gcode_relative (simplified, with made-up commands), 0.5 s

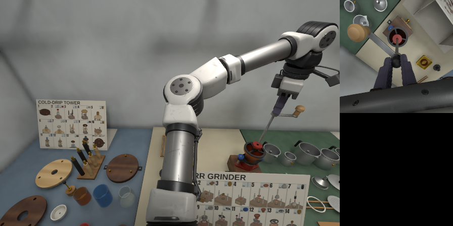R 693 -337 1191, 1 -3 -100, -85 52 -2, 17. Base. Camera 257 5 1483, 80 5 -60, 6 -100 0

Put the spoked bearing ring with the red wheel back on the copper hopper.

G91 G1 X1.0 Y1.2 Z-17.5 A0.0 B0.0 C0.0 S0.0
